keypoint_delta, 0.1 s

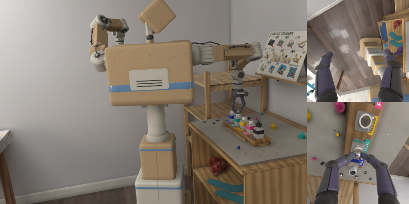R 500 538 1731, -1 100 0, -93 0 -37, 12, tips 0 -15 146, 0 14 147. L -234 228 1951, 0 100 0, 99 0 -15, 126, tips 0 75 146, 0 -74 147. Base. Camera 679, -2 24 97, 100 8 0

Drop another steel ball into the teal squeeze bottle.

R502499499504500502494500498t500496500i500504500 L500500500500500500500500500 B500500500
